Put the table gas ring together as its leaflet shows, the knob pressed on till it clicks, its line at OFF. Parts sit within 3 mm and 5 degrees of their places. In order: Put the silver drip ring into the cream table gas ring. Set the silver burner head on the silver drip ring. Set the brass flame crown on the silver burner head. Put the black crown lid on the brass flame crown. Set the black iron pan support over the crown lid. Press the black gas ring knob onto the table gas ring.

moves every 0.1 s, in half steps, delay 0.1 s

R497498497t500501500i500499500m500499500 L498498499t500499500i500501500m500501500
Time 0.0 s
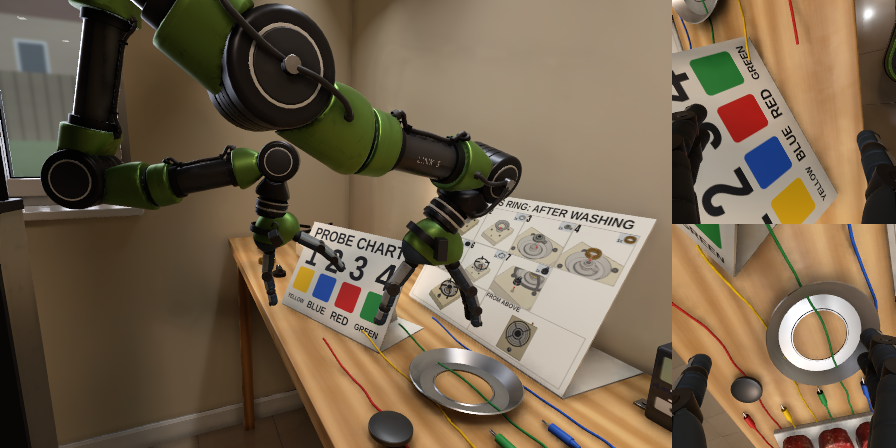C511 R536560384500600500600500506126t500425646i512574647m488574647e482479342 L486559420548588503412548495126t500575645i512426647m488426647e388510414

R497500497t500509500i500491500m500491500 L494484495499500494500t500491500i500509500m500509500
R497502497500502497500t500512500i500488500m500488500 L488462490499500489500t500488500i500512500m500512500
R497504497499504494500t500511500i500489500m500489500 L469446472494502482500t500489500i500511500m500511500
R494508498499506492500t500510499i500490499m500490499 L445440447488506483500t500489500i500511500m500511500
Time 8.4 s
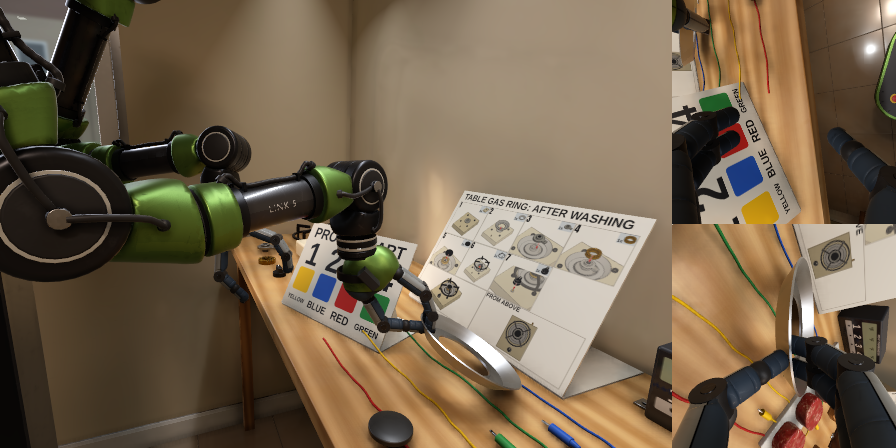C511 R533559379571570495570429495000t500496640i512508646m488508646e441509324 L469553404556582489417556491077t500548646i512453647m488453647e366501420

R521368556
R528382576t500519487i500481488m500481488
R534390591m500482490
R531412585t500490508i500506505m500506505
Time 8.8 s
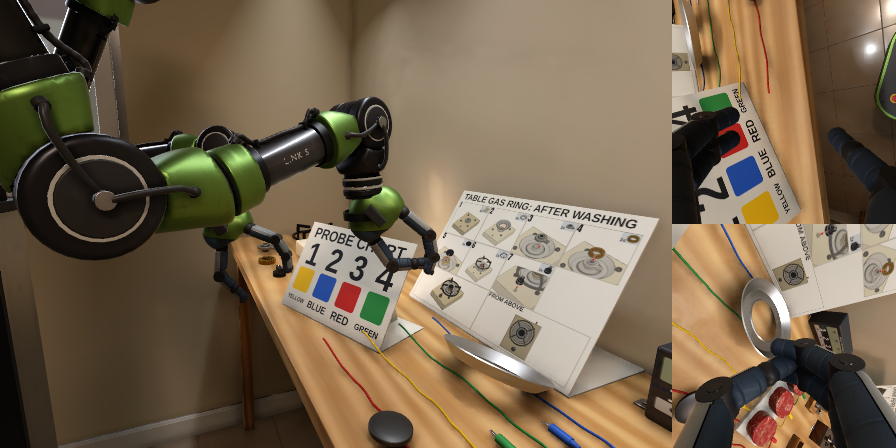C511 R536537386572569495569428495000t500503637i512498642m488498641e447506331 L469553404556582489417556491077t500548646i512453647m488453647e366501420

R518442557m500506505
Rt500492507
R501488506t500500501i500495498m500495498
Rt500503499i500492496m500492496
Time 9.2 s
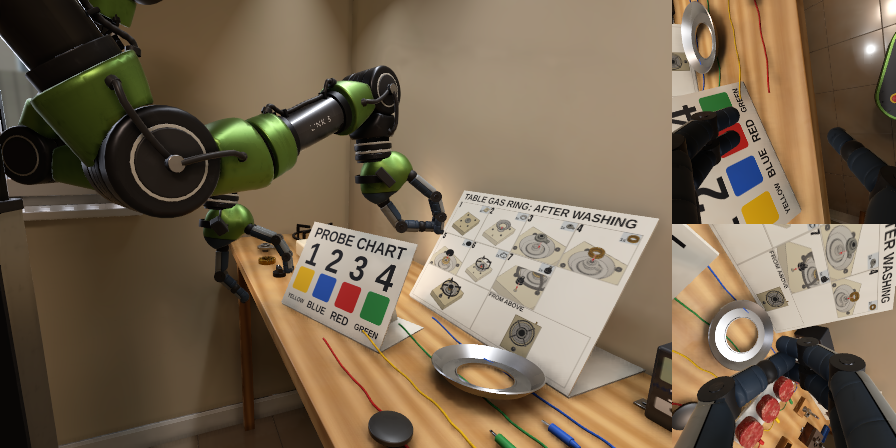C511 R540527397572570494569428495000t500501641i512502646m488502646e454500340 L469553404556582488417556491077t500548646i512453647m488453647e366501420

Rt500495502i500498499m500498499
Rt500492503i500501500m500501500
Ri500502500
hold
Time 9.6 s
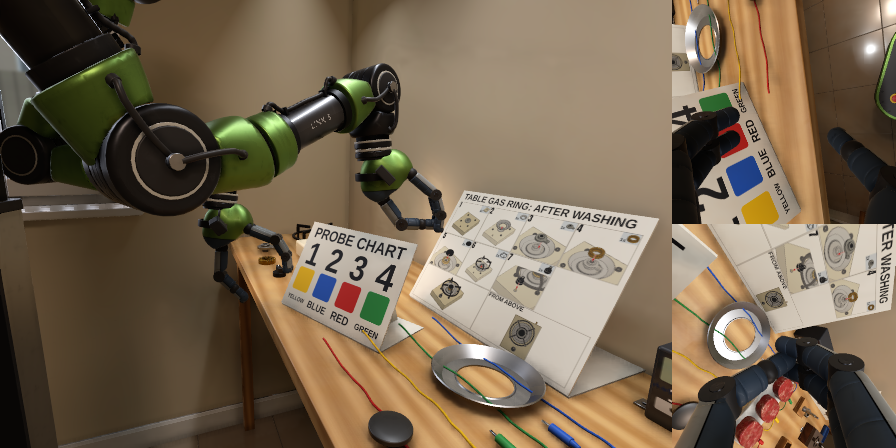C511 R540526397572570495569428495000t500501641i512501646m488501646e455500341 L469553404556582489417556491077t500548646i512453647m488453647e366501420

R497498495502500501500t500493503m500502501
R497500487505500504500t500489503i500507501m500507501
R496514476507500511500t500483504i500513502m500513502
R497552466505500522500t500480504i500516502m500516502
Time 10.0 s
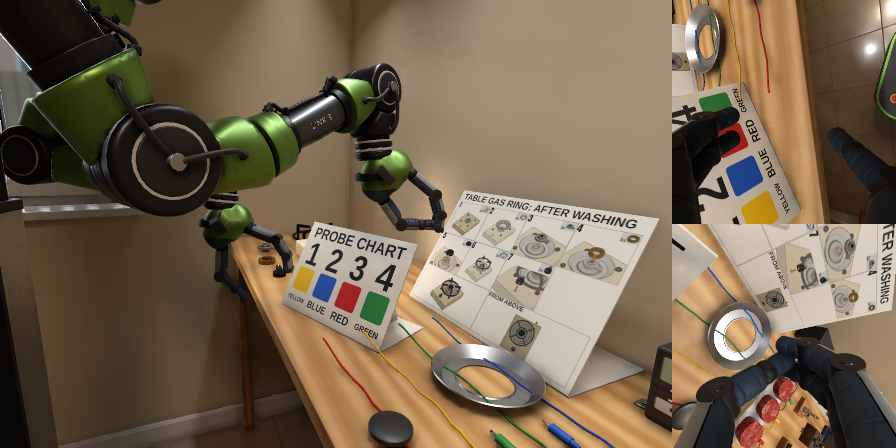C511 R540526397571570495570429495000t500500640i512502645m488502646e455500340 L469553404556582488417556491077t500548646i512453647m488453647e366500420

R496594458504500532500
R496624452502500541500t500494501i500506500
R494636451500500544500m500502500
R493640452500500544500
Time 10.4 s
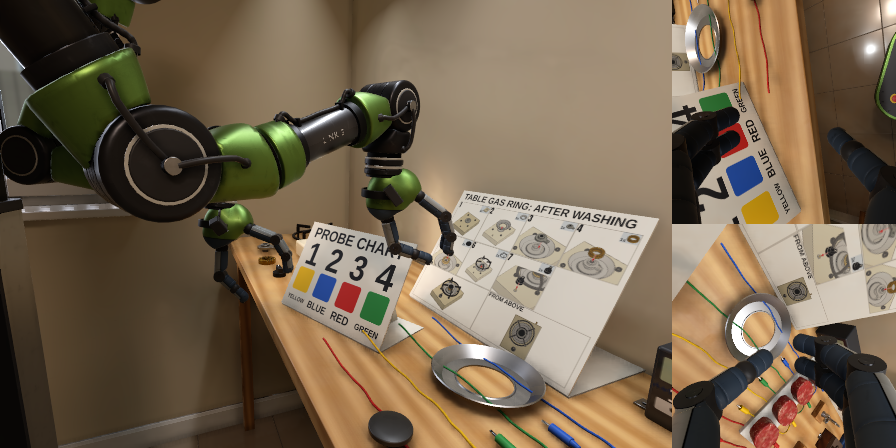C511 R540538391560580497580440493019t500481644i512517647m488517648e456500337 L469553404556582489417556491077t500548646i512453647m488453647e366501420

R493640455501500540500t500501501i500499500
R494636461502500533500
R494624469502500525500m500499499
R495600478t500501500
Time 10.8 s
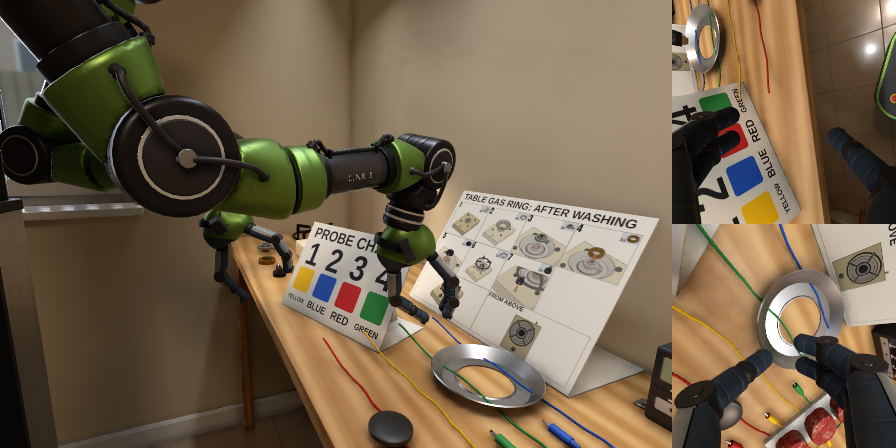C511 R539561385541591497591459493019t500481645i512517647m488517648e462498335 L469553404556582489417556491077t500548646i512453647m488453647e366500420

R496570486501500508500t500501500
R496540492
R497518497
hold
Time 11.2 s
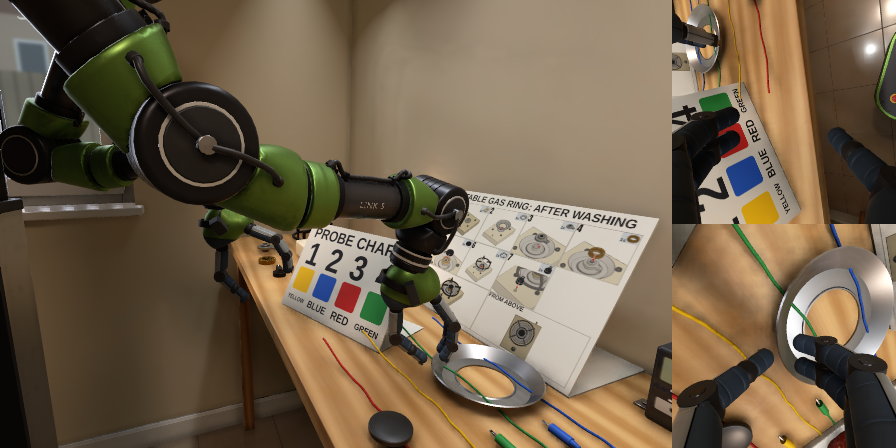C511 R538575382534594497594466493017t500482646i512516647m488516647e466496336 L469553404556582489417556491077t500548646i512453647m488453647e366500420

hold
hold
hold
R498502499
R500506500
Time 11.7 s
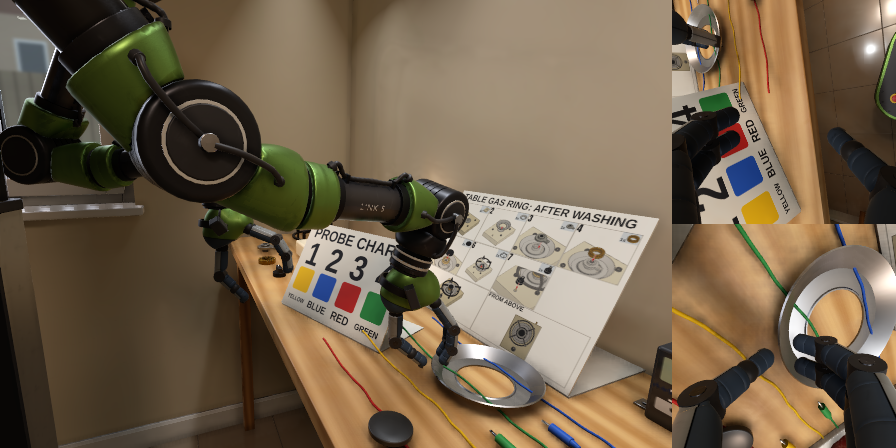C511 R538576382534594497594466493017t500483646i512516647m488516647e466496336 L469553404556582489417556491077t500548646i512453647m488453647e366500420

R502510501
R502512501503498500500
R503512500
R503512500
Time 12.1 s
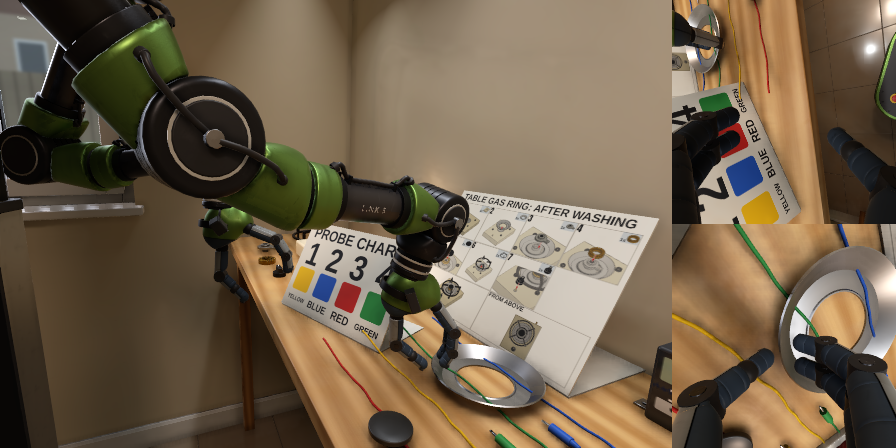C511 R539577382534594498594466493017t500483646i512516647m488516647e467495337 L469553404556582489417556491077t500548646i512453647m488453647e366500420

R506510499
R506510499
R506510499
R504512498
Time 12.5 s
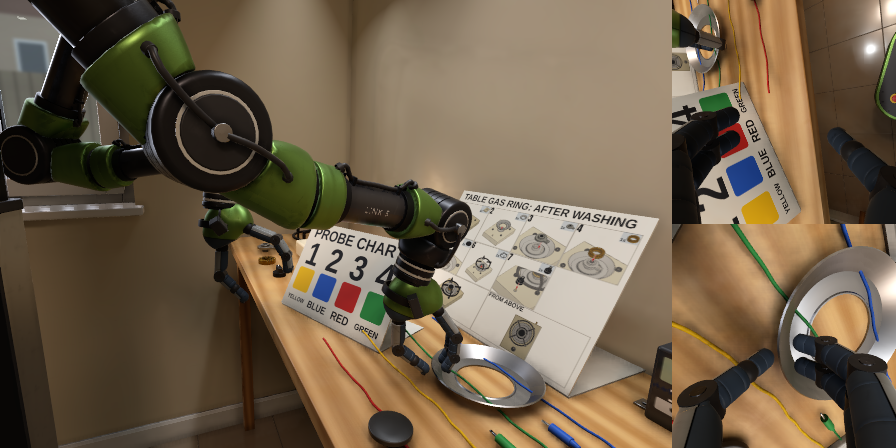C511 R540579383534594498594466493017t500483646i512516647m488516647e468494337 L469553404556582489417556491077t500548646i512453647m488453647e366500420

R504512498
R504512498
R503508497
R498498499
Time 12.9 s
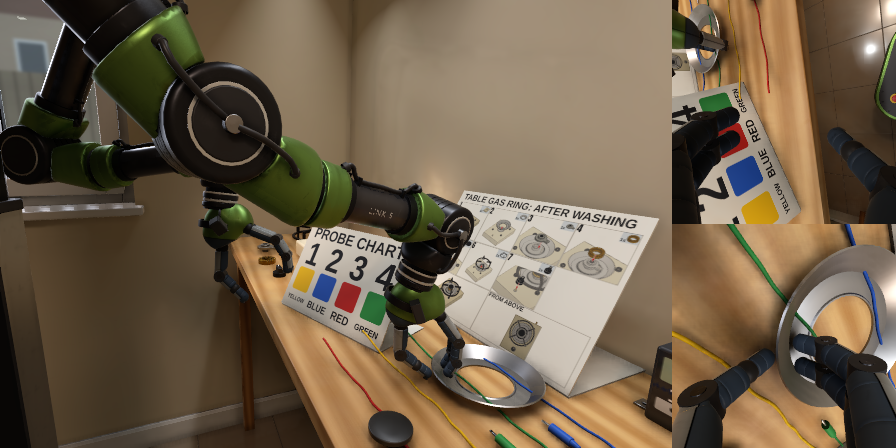C511 R541581383534594498594466493016t500483645i512516647m488516647e470492338 L469553404556582489417556491077t500548646i512453647m488453647e366500420

hold
hold
R497498497
hold
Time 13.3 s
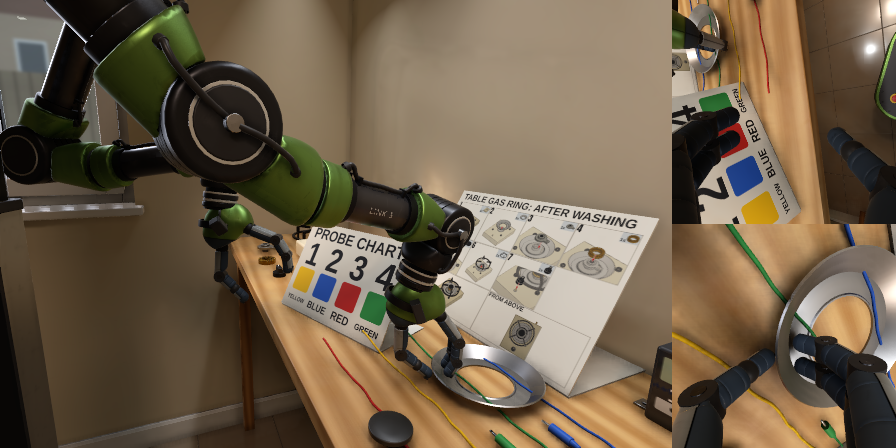C511 R541581383534594498594466493016t500483645i512516647m488516647e471492339 L469553404556582489417556491077t500548646i512453647m488453647e366500420

hold
Rt500501500i500498500m500499500
Rt500505500i500494500m500495500
R500500497
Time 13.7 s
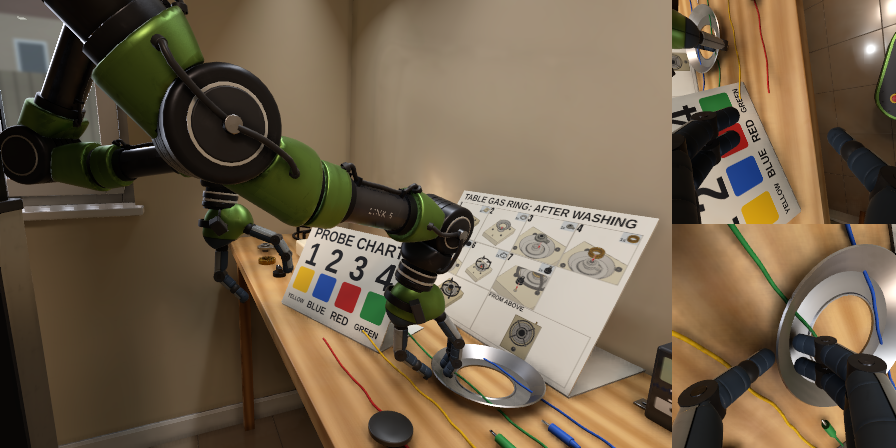C511 R541581383534594498594466493015t500483645i512516647m488516647e470492338 L469553404556582489417556491077t500548646i512453647m488453647e366500420

R500502497t500505500i500494499m500495500
R500502497500502500500t500505500i500494499m500495500
R498502496t500501500i500494500m500495500
R498502496t500499500i500499500m500495500
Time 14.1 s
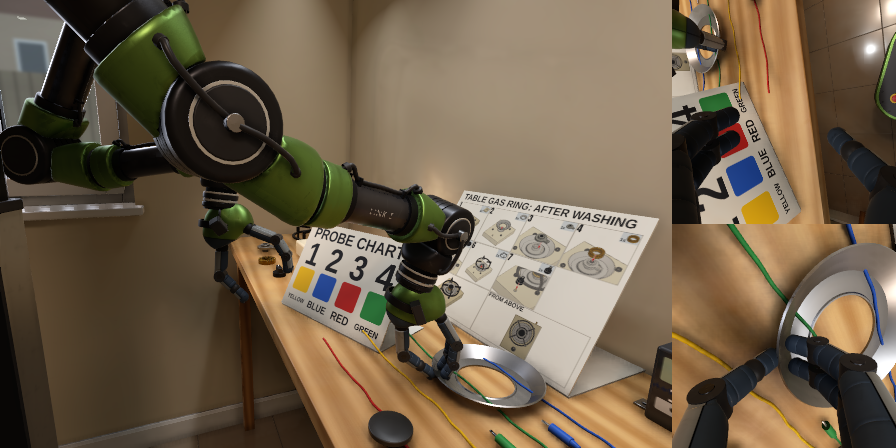C511 R541582383534594498594466493004t500489646i512510647m488510647e471492338 L469553404556582489417556491077t500548646i512453647m488453647e366500420

Rt500508496i500495497m500495497
R497504497497500500500t500523488i500484492m500485492
Rt500535477i500474485m500475485
Rt500536474i500471483m500472483
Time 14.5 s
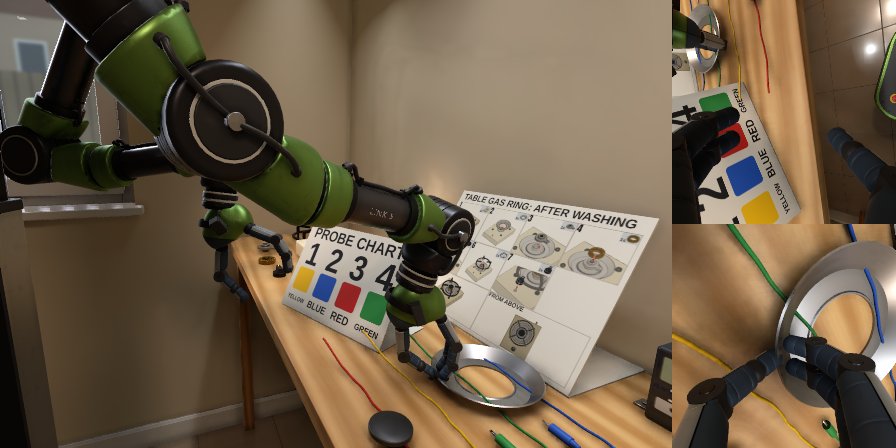C511 R541582382534594497594466493001t500490645i512508646m488508646e471491339 L469553404556582489417556491077t500548646i512453647m488453647e366500420

hold
Rt500535475
R497500497500500500500
R496494499501500493500
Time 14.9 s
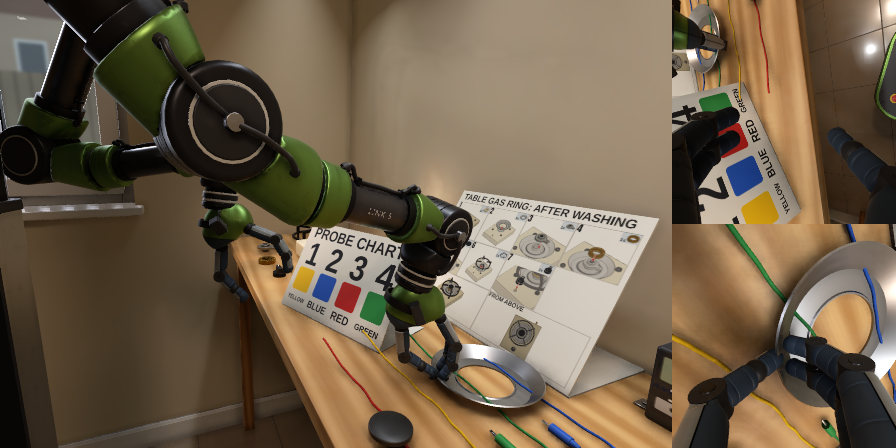C511 R541582382535594497593465493000t500491645i512508646m488508646e471491339 L469553404556582489417556491077t500548646i512453647m488453647e366500420

R494486498498500483500
R494472498497500472500
R494462498497500463500
R498450499496500458500t500532477m500472483
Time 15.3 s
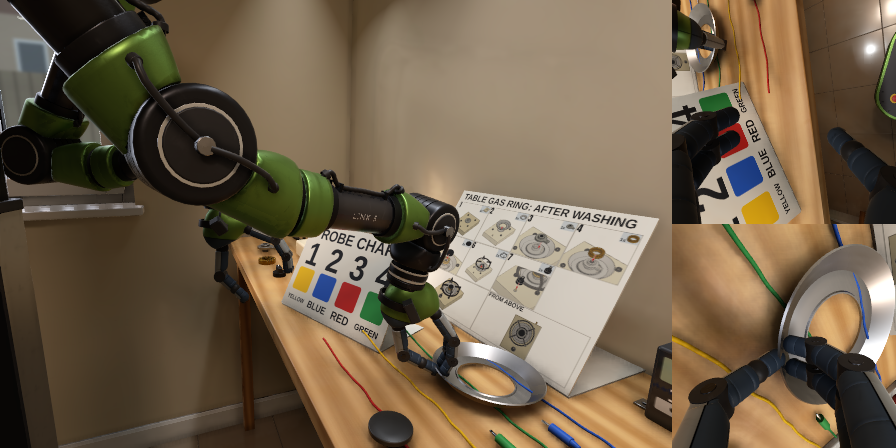C511 R541580382545589496589455493000t500493643i512508646m488508646e465496336 L469553404556582488417556491077t500548646i512453647m488453647e366501420

R501442498496500455500
R504434498497500456500
R505430497496500461500t500529480i500471482m500471483
R507432498499500470500
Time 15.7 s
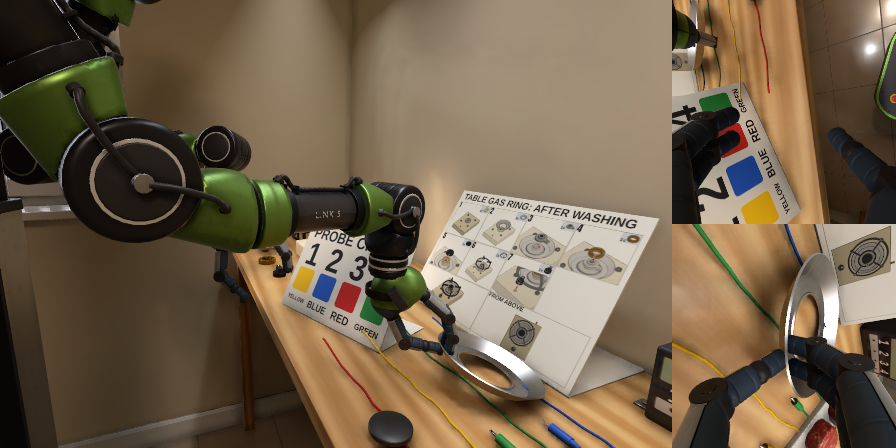C511 R542571382565576495576435494000t500495641i512508646m488508646e453504332 L469553404556582488417556491077t500548646i512453647m488453647e366500420

R507440498t500527482i500469481m500470481
R504458498
hold
Rt500526484i500469480m500469480
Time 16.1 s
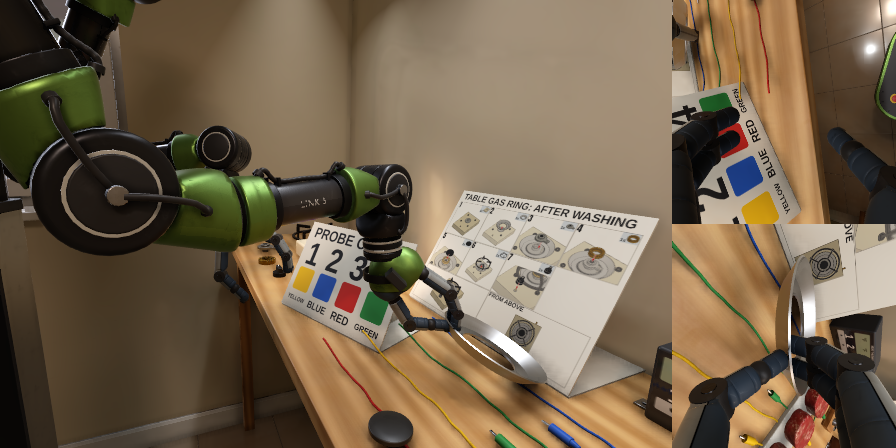C511 R543562382572570494569428495000t500496641i512508646m488509647e449506329 L469553404556582489417556491077t500548646i512453647m488453647e366501420

R498496499500500497500
hold
hold
R497478500
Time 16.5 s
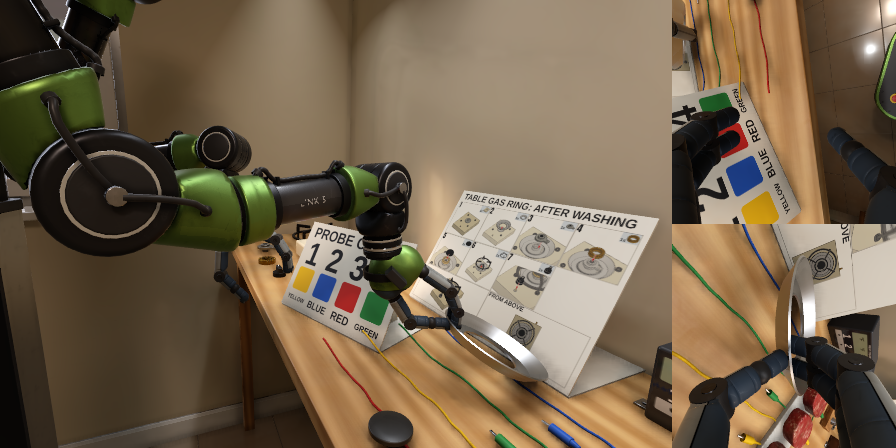C511 R543561382572569494569428495000t500496641i512508646m488509646e449506329 L469553404556582489417556491077t500548646i512453647m488453647e366501420

R497456500
R497426510
R496404523t500525485i500468479m500468479
R495388543
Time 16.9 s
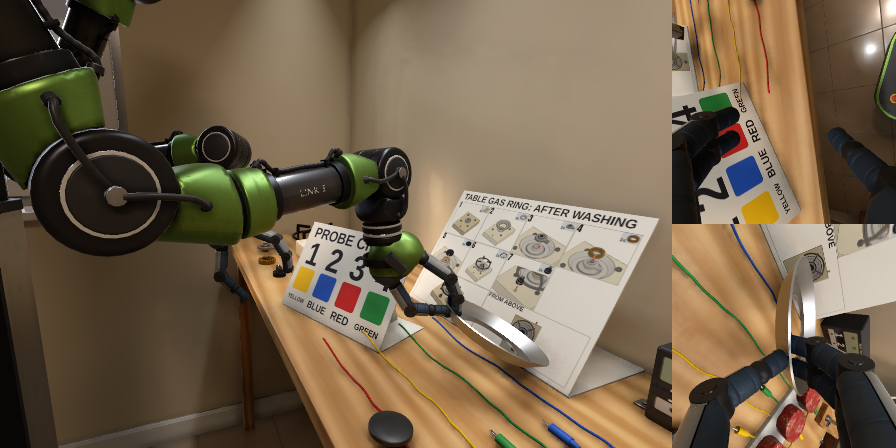C511 R543554383572569494569428495000t500496641i512508646m488509646e449506329 L469553404556582489417556491077t500548646i512453647m488453647e366500420

R494386560
R493388577
R494396589
R492404597
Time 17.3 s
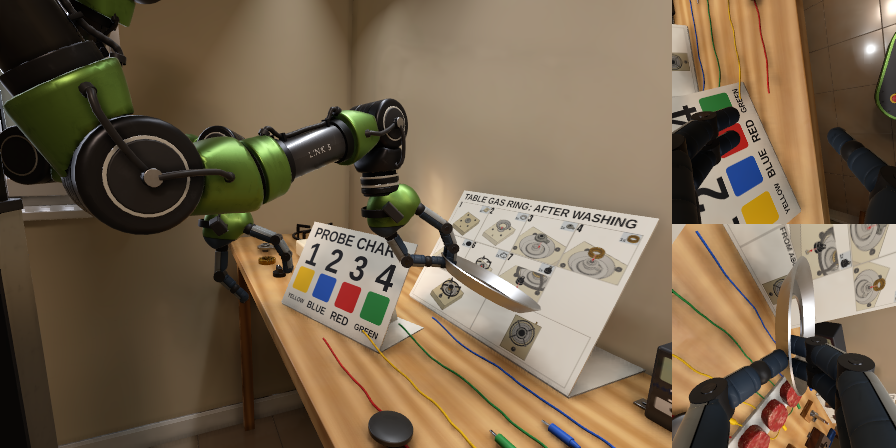C511 R543537393572569494569428495000t500496641i512508646m488509646e452503335 L469553404556582489417556491077t500548646i512453647m488453647e366500420

R492414597t500524486i500468478
R490432593
R492450582
R493478559
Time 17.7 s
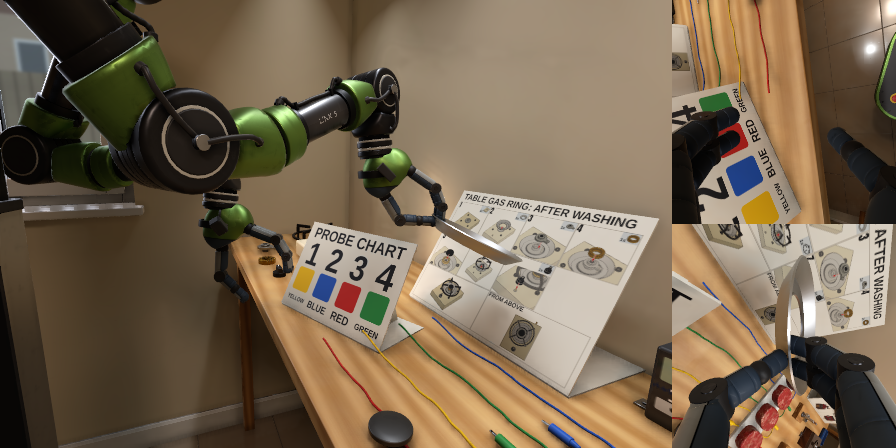C511 R542524408572569494569427495000t500496641i512508646m488509646e457495347 L469553404556582489417556491077t500548646i512453647m488453647e366500420

R495498535
R496508515
Rt500524487i500467478m500468478
hold
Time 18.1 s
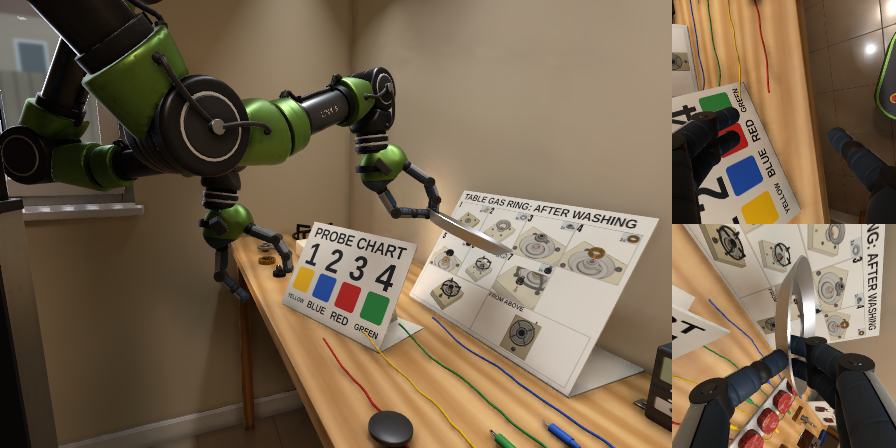C511 R542524414572569494569427495000t500495641i512508646m488509646e459491352 L469553404556582488417556491077t500548646i512453647m488453647e366500420

hold
hold
R498492499 L498494499
R498480499e502480501 L498482499e500482500
R498462499t500523488i500467477m500467477e502464501 L497464497e500466500
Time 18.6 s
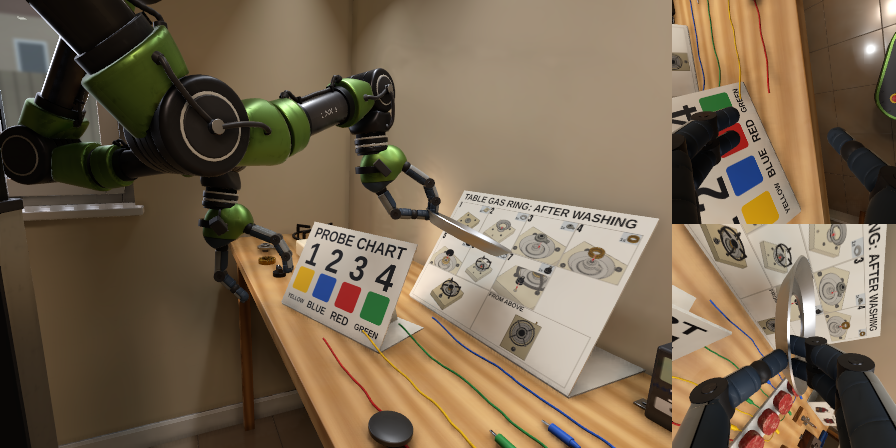C511 R541524415572569494569428495000t500495642i512508646m488509646e459491352 L469553404556582488417556491077t500548646i512453647m488453647e366500420

R497452497e500452500 L497454497e500452500
R497456497e500456500 L497458497e500456500
R497470497e500470500 L497472497e501470498
hold
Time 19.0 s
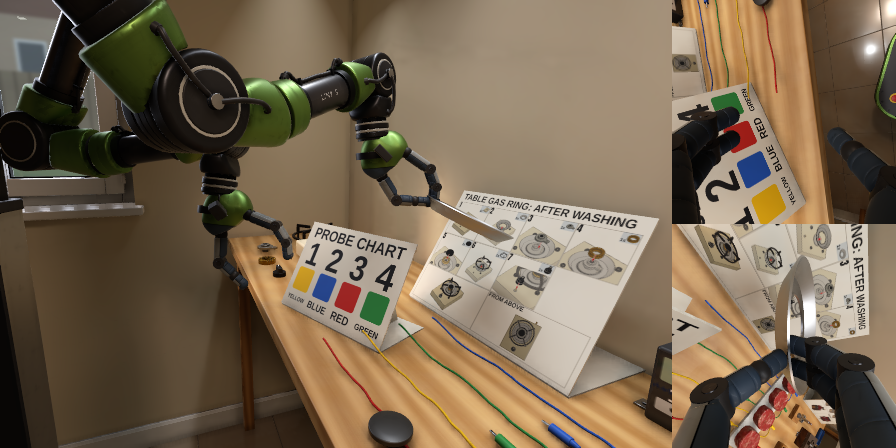C511 R541517415572569494569428495000t500495642i512508646m488509646e459485352 L469546404556582489417556491077t500548646i512453647m488453647e366495420

hold
L500496497
hold
hold
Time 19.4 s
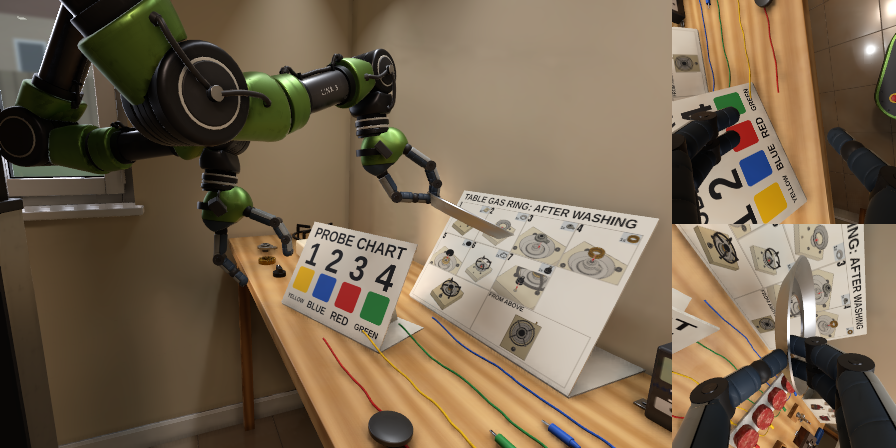C511 R542516415572569494569428495000t500495642i512508646m488509646e459483352 L469545404556582488417556491077t500548646i512453647m488453647e366493420

hold
Rt500522489i500466476m500466476 B501501502
B503505510
B507510522
R499498502 B510516534
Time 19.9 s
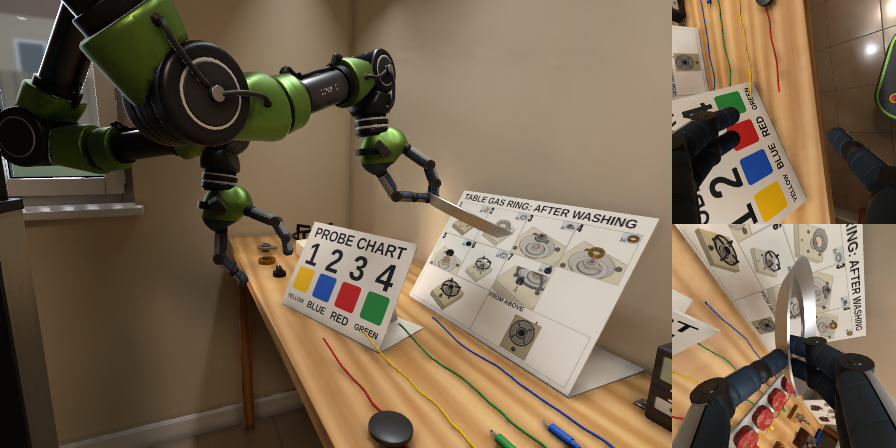C511 R541516417572569495569427495000t500495642i512508646m488508646e460483354 L468545405557582489418556490077t500548646i512453647m488453647e366493421

B513522546
B516527556
B519531564
B520534570
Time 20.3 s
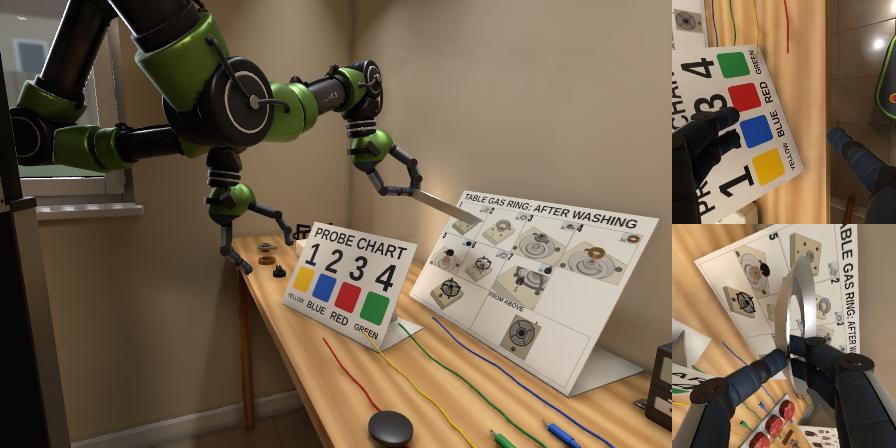C511 R537516444572569505569428504000t500495642i512508646m488508646e464483371 L467545423557582497420556479077t500548646i512453647m488453647e363493425

B521536574
B521537577
B522537578
B521537577
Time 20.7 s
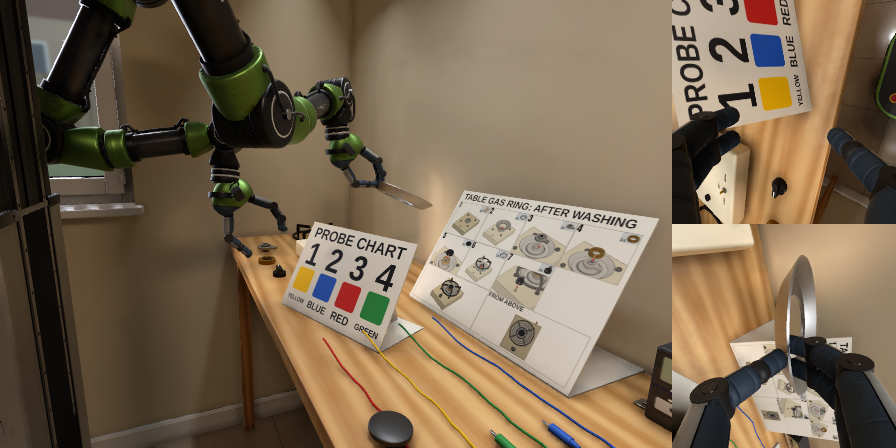C511 R523516489570569520566428519000t500495642i512508646m488508646e468484402 L459545454557582509426555462077t500548646i512453647m488453647e356493432

B520535573
Rt500523488i500466475m500466475 B519532567
B517528560
B515524551
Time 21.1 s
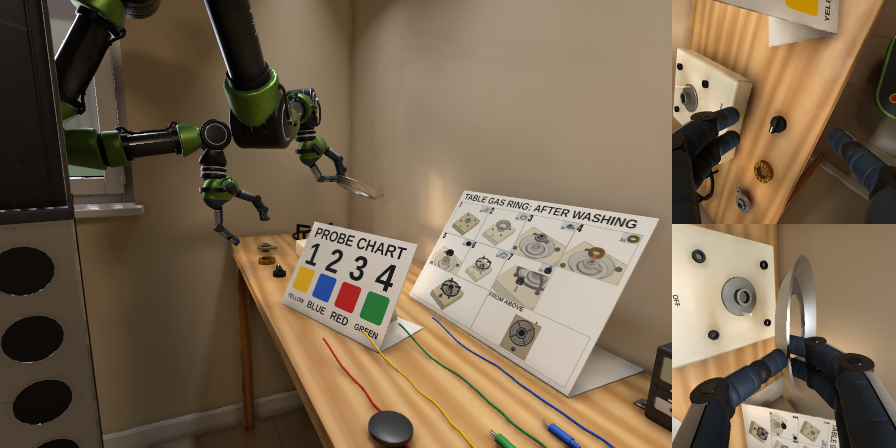C511 R498516530564569535560428534000t500495642i512508646m488508646e464484432 L443545481553582521436555447077t500548646i512453647m488453647e348493438

B512519540
B509513529
B505508517
hold
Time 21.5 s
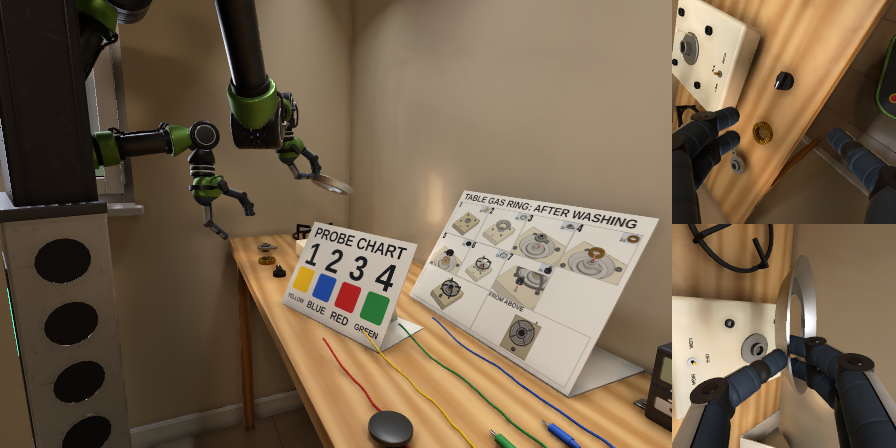C511 R481516551559569543555428541000t500495642i512508646m488508646e459484449 L432545495550582528443556439077t500548646i512453647m488453647e343493440

hold
hold
Ri500466474m500465474
hold
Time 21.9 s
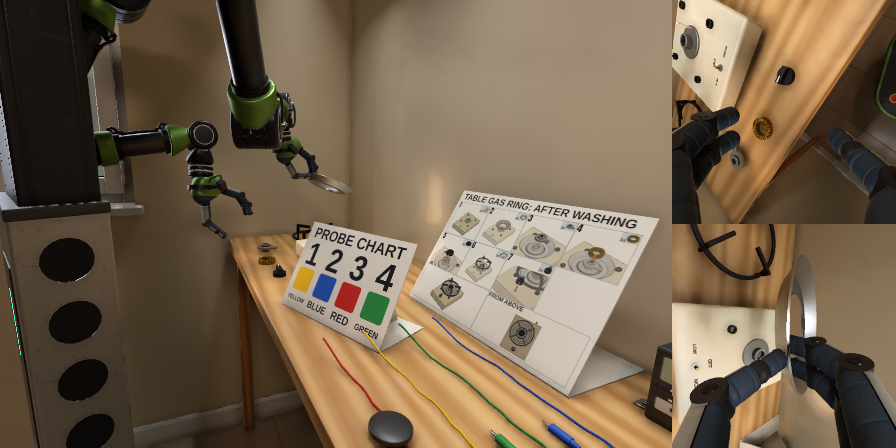C511 R479516551558569543555427541000t500495642i512508646m488508646e458484450 L431545495550582529444556439077t500548646i512453647m488453647e343493441

hold
R507486495500504500500 L501480506500494502500t500495500i500505500m500505500
R518478487502508500500 L504464510498486502500
R541498477502520500500 L507460519499472504500i500505500m500505500
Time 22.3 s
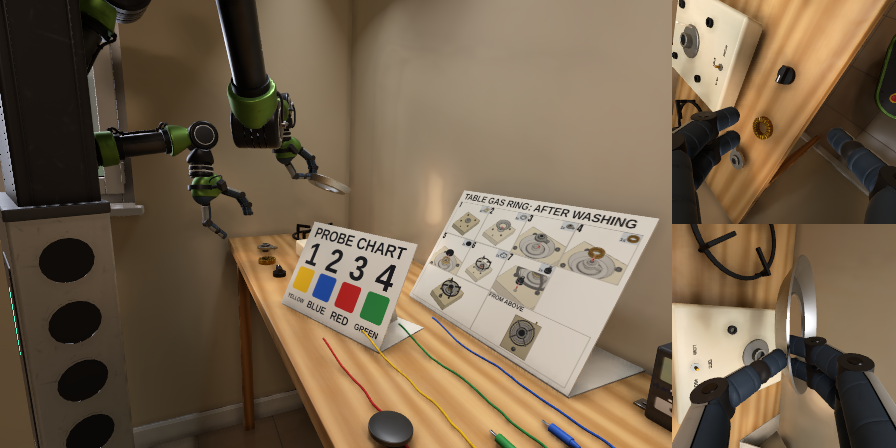C511 R479516552558569543555428541000t500495642i512508646m488508646e458483450 L431545496550582529444555438076t500547646i512454647m488454647e344493440

R562534468502528498500 L508470527497462505500t500499500i500501500m500501500
R577570463500536498500 L508484535497454505500t500490499i500508500m500508500
R583592461500538498500 L506494540497450505500t500497500i500503500m500503500
R579602463502536498500 L505502542494448503500t500489499i500509499m500509499
